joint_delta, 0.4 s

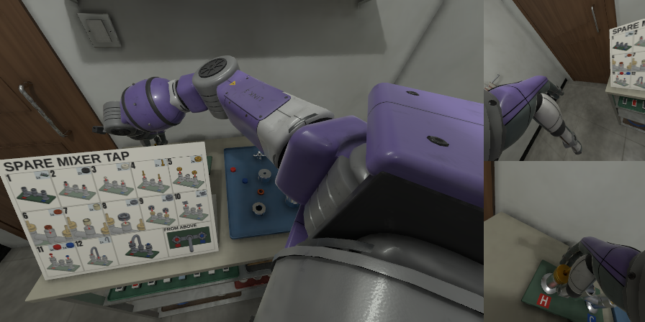R joints 119 35 -115 67 65 -76 103, 649 -325 89, 0 0 -100, 47 -88 0, 40, tips 11 19 124, 25 74 125, 6 75 125, -10 40 61. L joints 101 80 -40 131 84 -95 47, 402 291 319, 0 0 -100, -100 0 0, 96, tips 15 12 123, 21 -106 124, 4 -106 125, -13 -107 122. Torso joints 445. Base. Head -59 43. Camera 123 -71 485, 37 -64 -68, -86 -51 0

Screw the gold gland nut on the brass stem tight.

R520552479567480596396493t504503500i499497500m500497500r500500505 L499500499500499501500500 B500500500 E500500
